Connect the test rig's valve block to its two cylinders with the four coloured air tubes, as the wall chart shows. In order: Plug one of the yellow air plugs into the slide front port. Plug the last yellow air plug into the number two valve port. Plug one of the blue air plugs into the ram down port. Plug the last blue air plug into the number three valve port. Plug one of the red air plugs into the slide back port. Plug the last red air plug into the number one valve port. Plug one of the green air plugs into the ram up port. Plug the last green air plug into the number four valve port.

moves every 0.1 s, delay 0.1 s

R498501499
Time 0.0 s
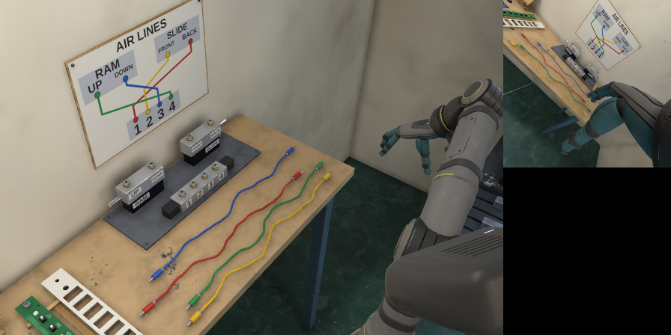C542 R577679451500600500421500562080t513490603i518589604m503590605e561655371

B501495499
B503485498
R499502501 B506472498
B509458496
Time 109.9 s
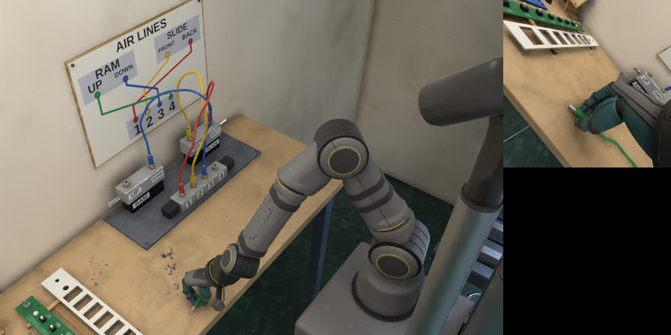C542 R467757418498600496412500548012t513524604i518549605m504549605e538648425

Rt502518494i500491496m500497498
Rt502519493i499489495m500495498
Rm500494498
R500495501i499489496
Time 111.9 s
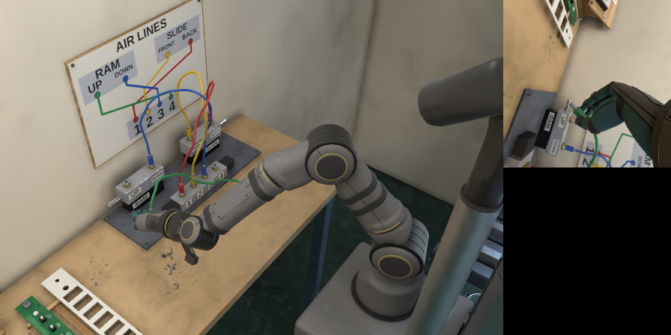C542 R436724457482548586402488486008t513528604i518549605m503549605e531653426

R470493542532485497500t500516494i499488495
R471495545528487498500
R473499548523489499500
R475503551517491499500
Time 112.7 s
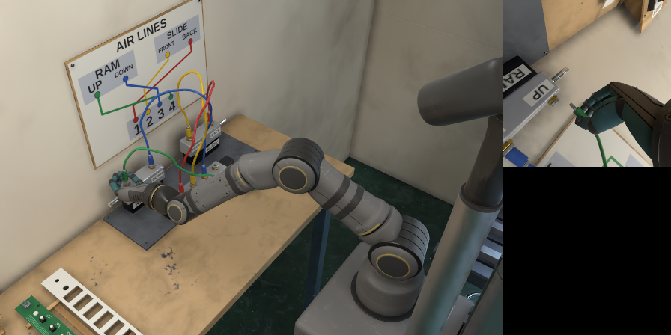C542 R418723487464507593407504464008t513528604i517549605m503548605e520669436

R496507513
hold
hold
R501501501
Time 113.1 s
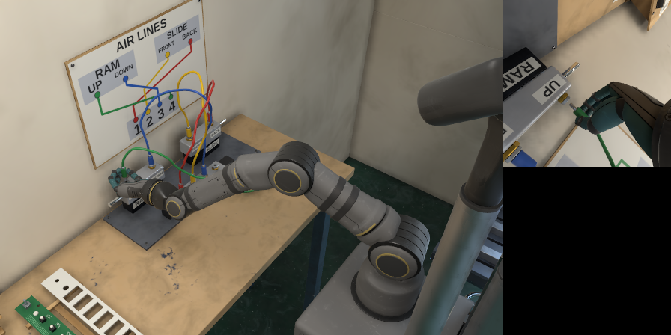C542 R417725491464507593407504463008t513528604i517549605m503548605e519672438

Re501501504
hold
hold
hold
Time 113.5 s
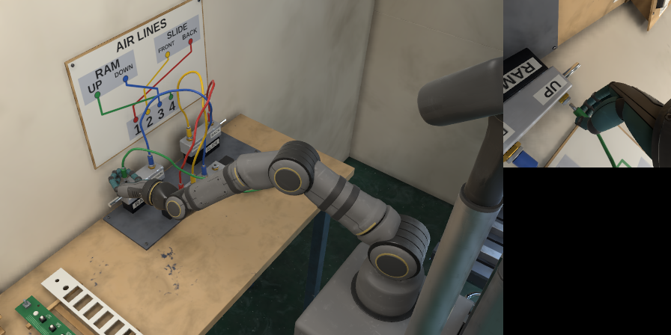C542 R417725491464507593407504463008t513528604i517549605m503548605e520672439

hold
hold
R501499500502500499500
R500499500504500498500t499516494m501495497
R500501500504500498500
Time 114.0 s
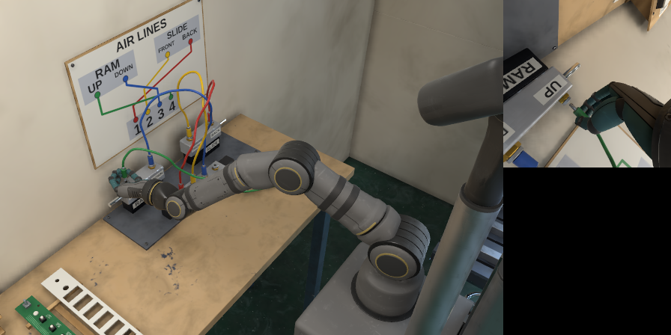C542 R417725490464506593407505463008t513528604i517549605m503548605e520672438

R500503500
R501504500
R501505500
R501505500
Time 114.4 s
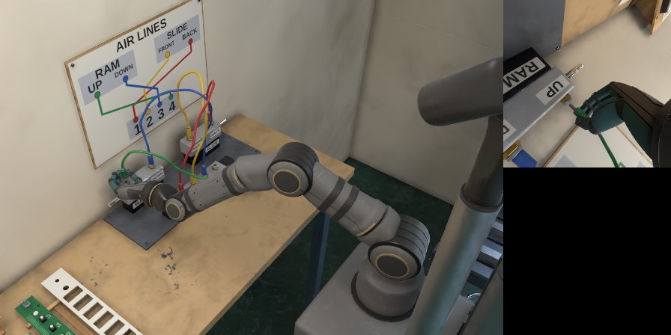C542 R417726490464504593407507464008t513528604i517549605m504549604e519673438

R500506501
hold
hold
hold
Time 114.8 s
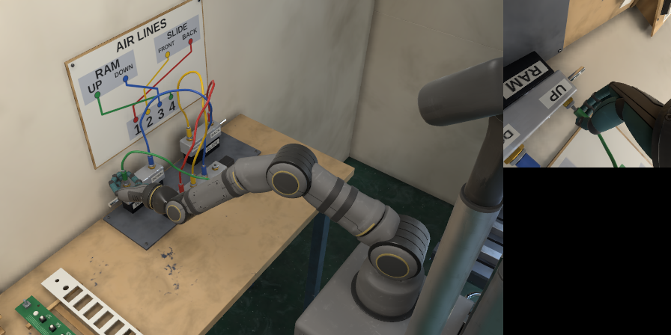C542 R417727490464504593407507464008t512528604i517549605m504549604e518674438

hold
R501504501499500503500t501520492i500486494m500494497
R501507501498500506500t503527488i500482491m500491496
R501511501497500508500t503528487i499481491
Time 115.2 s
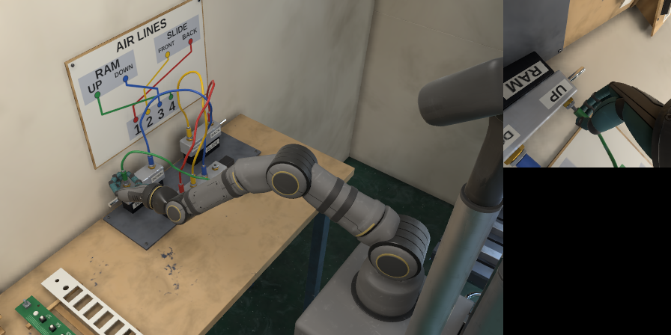C542 R417728490464504593407505464008t512528604i517548605m504549604e518675439

R501514502496500508500i500481491m500490496
R501515502497500506500t504529487
R501518502
R501516501
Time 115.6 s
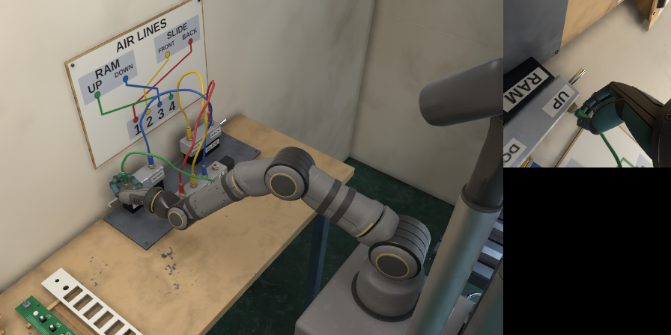C542 R417730490463503593407495464007t508529603i516548605m503549605e517678440

R501513501t510528487i501480491m501488494
R501501501500500497500
R501494501500500494500
R501494501501500494500t508528486m500490495
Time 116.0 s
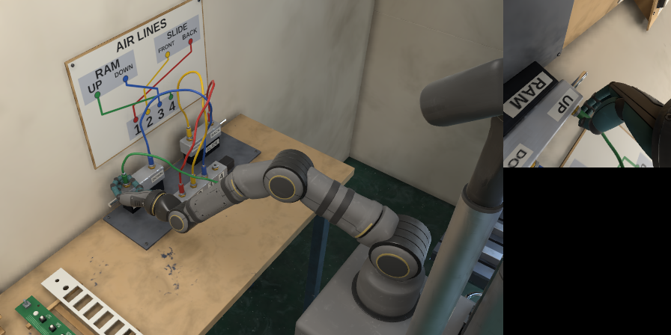C542 R417731490463503593407497464007t509529604i517548605m504549605e517678440

hold
hold
R501497501500500500500
hold
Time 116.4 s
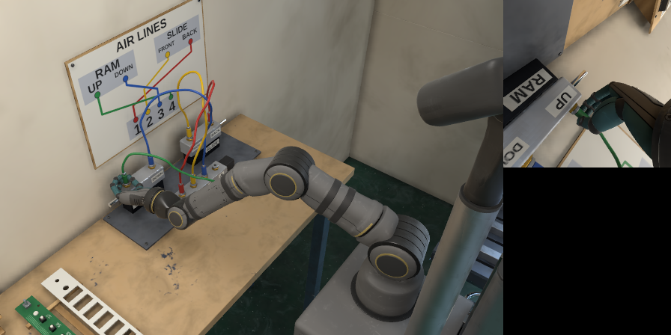C542 R417730490464504593407500464007t511529604i518548605m504549605e518676439

hold
R501499500
Rt503528486
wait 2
Rt502518493i499487494m500494497
Rt500503499i500498499m500499499
Rt500499500i500501500m500501500
Rt500499500i500501500m500501500
Rt500499500i500502500m500502500
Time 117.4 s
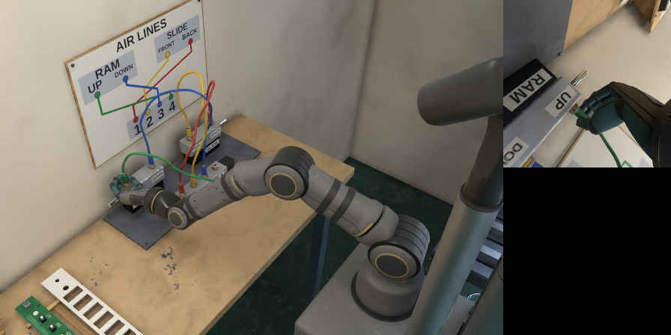C542 R417730490464504593407500464011t511527604i518550605m504551605e518676439

Rt500498500i500502500m500503500
Rt501495500i500506500m500505500
hold
Rt502498500
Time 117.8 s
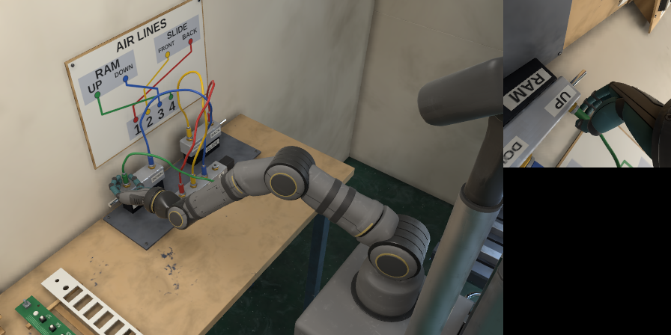C542 R417730490464504593407500464020t511523604i518555605m504555605e518676439

Ri500501500
R502499499t501497501i500503500m499504500
R504498493
R508496482
R516494467499501501500t500499500m500501500
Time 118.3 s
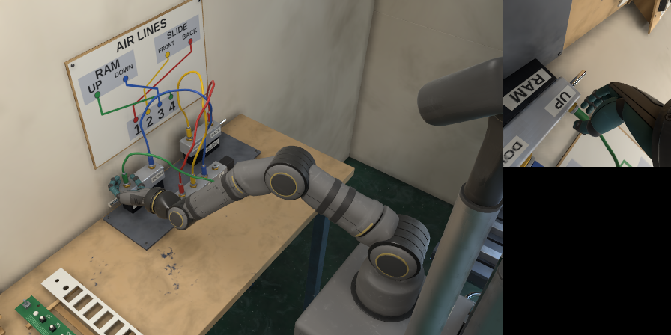C542 R418730489463504593407500463026t512520605i518559606m503559605e518675438

R526492454497503502500
R538490445495506503500
R547490442492508504500
R555490448489512505500
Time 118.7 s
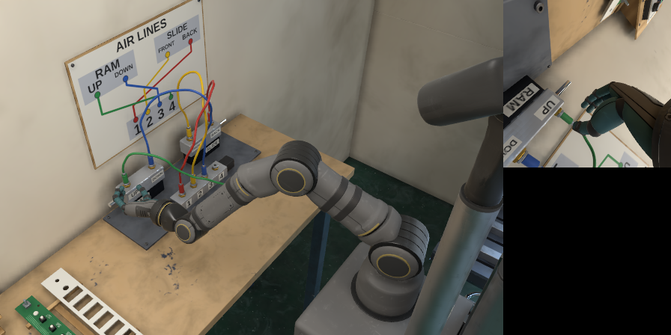C542 R429727471468508594405495468027t512519605i518559606m503560605e522664431

R560492460485515505500
R563495479482519505500e527470489
R564499497478522505500e530473495
R565501513476525504500
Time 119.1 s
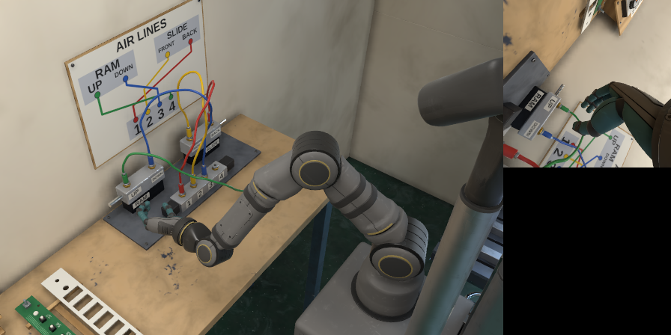C542 R447726461481522596402486484027t512519605i518559606m503560605e531653427

R565503522474526504500
R565504527474527504500
R565504528473527504500
R566504529473528504500
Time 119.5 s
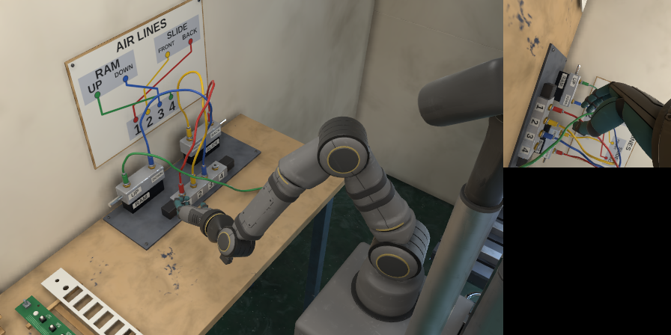C542 R469728467506549587403482517027t512519605i518559606m503560605e544645425

R565505531473527505500
R563507535474527507500
R559510540476527509500
R555513546478527512500
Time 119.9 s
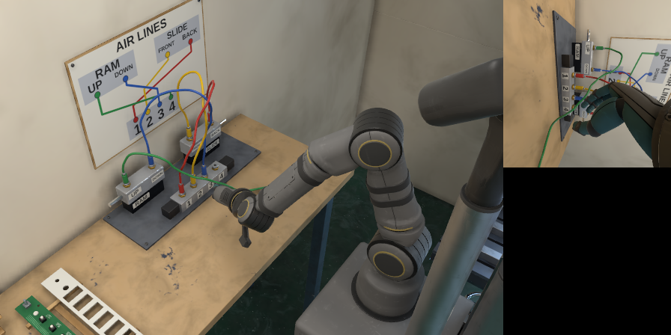C542 R494731479527576559417487555027t512519605i518559606m503560605e556640423

R550516551480527514500
R548519555481527517500
R546520558483527518500
R546521559483527518500
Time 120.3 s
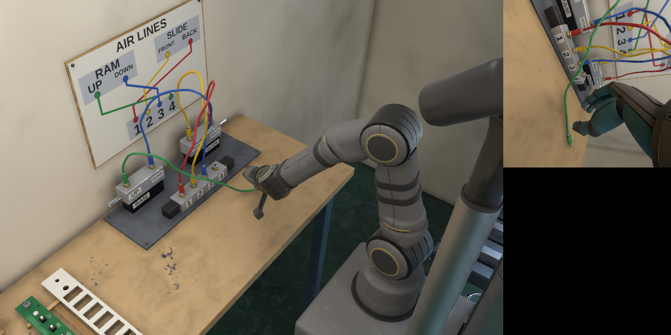C542 R510738496526591531441490580027t512519605i518559606m503560605e559640427

R544520558484526518500
R542519554486524516500
R536516546488521514500
R527512534491515511500
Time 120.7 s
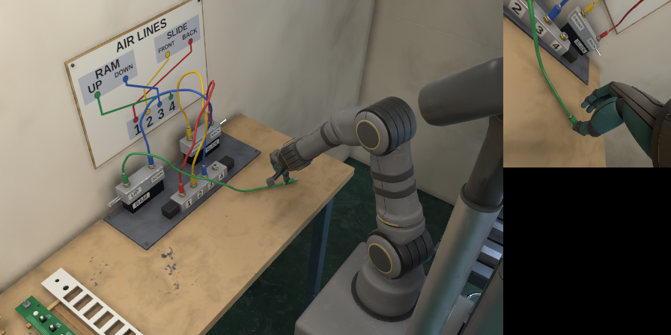C542 R523744511515598510465496594027t512519605i518559606m503560605e558644438

R517507523494510507500
hold
R503500505
hold
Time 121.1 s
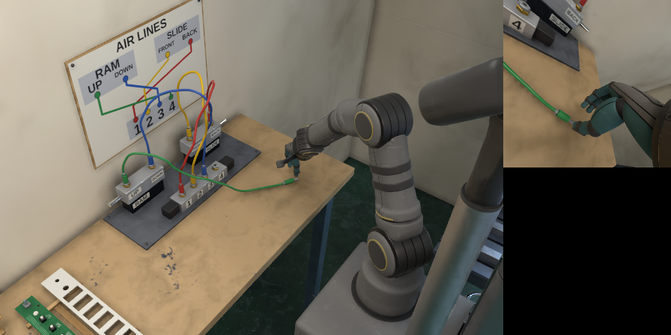C542 R528747519508600502476500597027t512519605i518559606m503560605e559645442

hold
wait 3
R500500500
R500500499
hold
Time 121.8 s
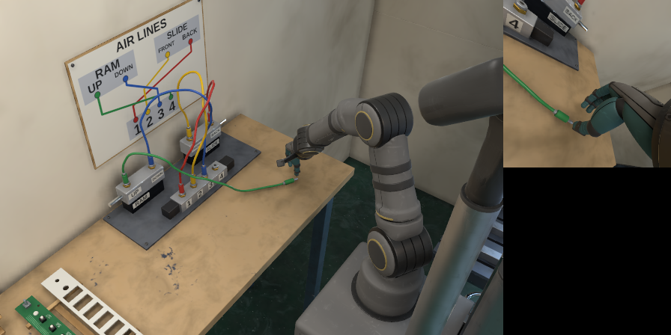C542 R529746519508600502476500597027t512519605i518559606m503560605e559645442

hold
hold
R497504499500497500500
R493509498500493501500
R490515497500488500500e492505506
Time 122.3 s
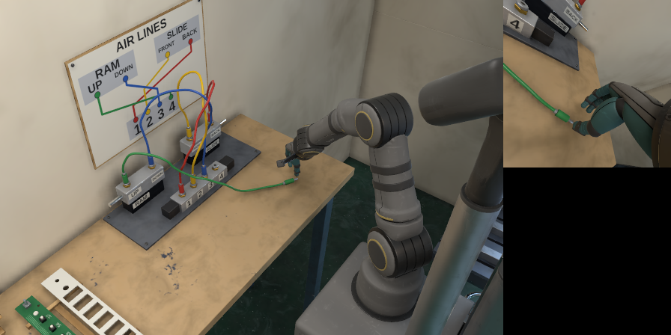C542 R528748518508600502473500596027t512519605i518559606m503560605e559646442

R488519496500485500500e496507511
R491522495500487500500e505509517
R494522497e511509520
R497517499500496501500e512508518
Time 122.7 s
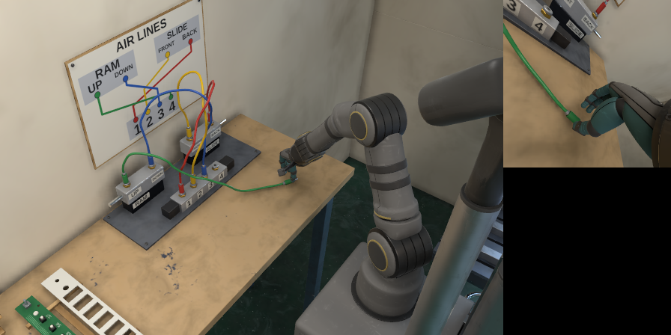C542 R525754517507600503461500592027t512519605i518559606m503560605e559648447

R498511500e509506513
Re505503507
R499502500
Ri500501500
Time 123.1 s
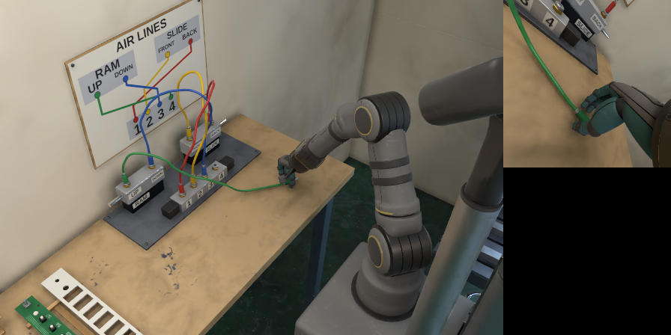C542 R524757517506600504459499591027t512519605i518559605m503560605e561650450

hold
Rt501500500
Ri500501500
Rt501505500i500495500m500495500
hold
Rm500495500
Rt500505500i500495500m500495500
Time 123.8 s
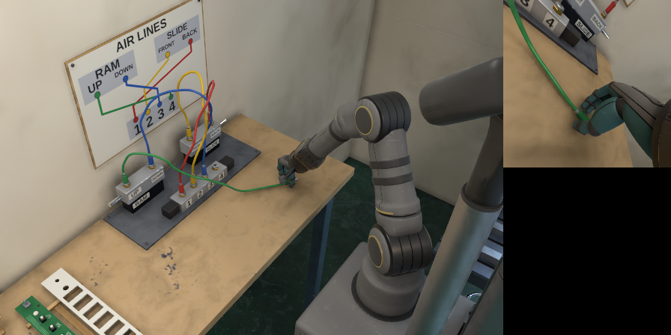C542 R524757517506600504459499591021t512522605i518556605m503556605e561650450

Rt500505500i500495500m500495500
Rt500505500i500495500m500495500
Rt500506500i500494500m500495500
Rt500502500i500494500
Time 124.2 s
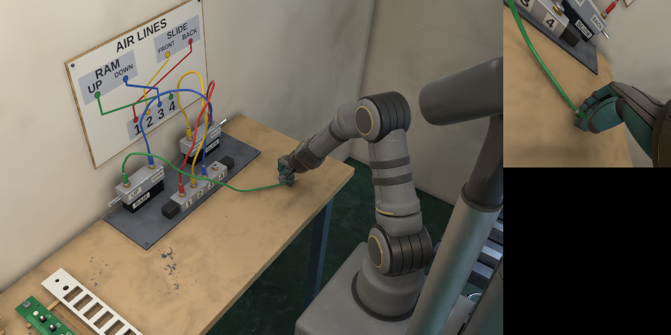C542 R524757517506600504459499591012t512526605i518552606m503551606e561650450

Rt500501499i500493499m500500499
Rt501508497i500495498m500497498
Rt502516495i499492497m500495498
Rt503523492i499489495m500493497
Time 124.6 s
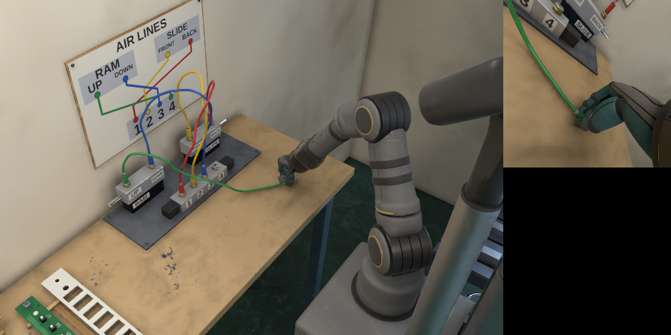C542 R524757517506600504459499591009t513527604i518549606m503549605e561650450

R501500500i499488495
R501496500t502520493m501493497
R500489500500501501500
R498481499501504503500
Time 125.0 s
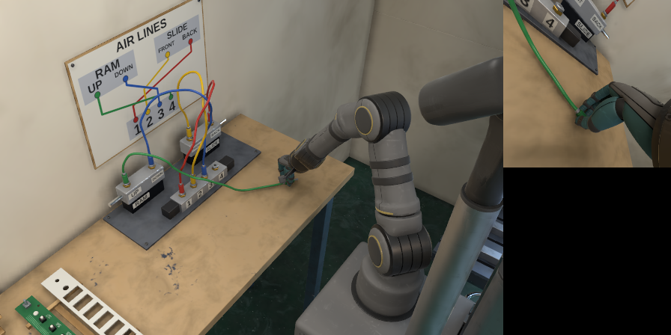C542 R524756517506600504459499591008t513528605i518549606m504549605e561649449

R495476498502508507500
R492475498503513512500
R490476497505518517500
R488479497506522520500
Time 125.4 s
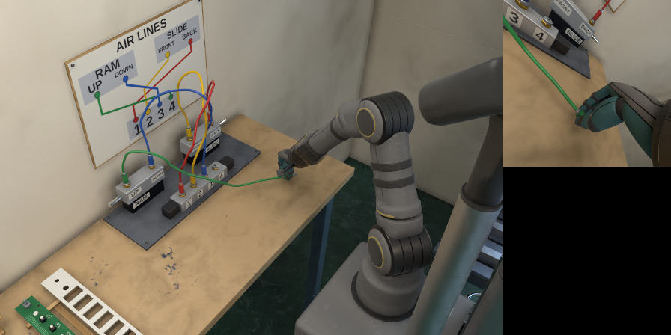C542 R522749516497600506469494595008t513528605i518549606m504549605e563646444

R486481496507524522500
R485482496507524524500
R484483495507525524500
R484483495507525524500
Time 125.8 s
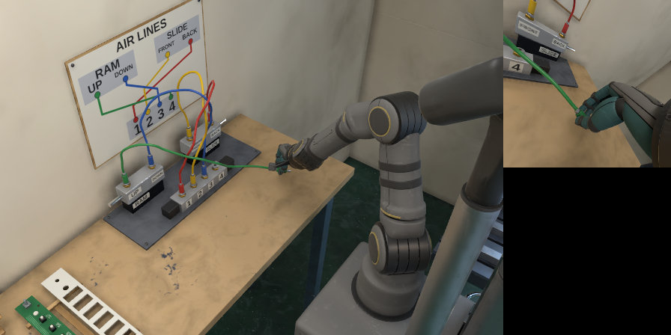C542 R516742515473594519503481598008t513528605i518549606m504549605e566644443

R484483495507525524500e499501501
R484484495507524524500
R483486496507521525500
R479488497507517526500
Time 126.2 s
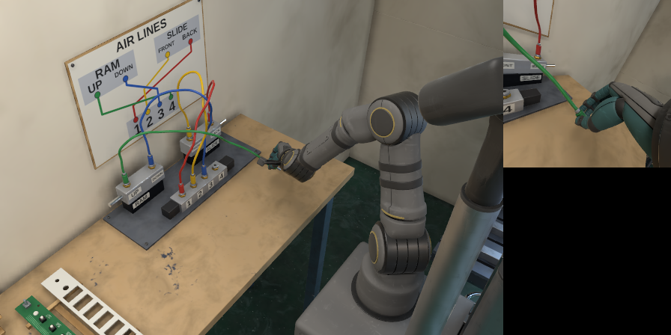C542 R510736514455582537536479591008t513528605i518549605m504549605e565645443

R474492499507511528500
R470495502508504530500
R467497504509499532500
R465499505509496533500
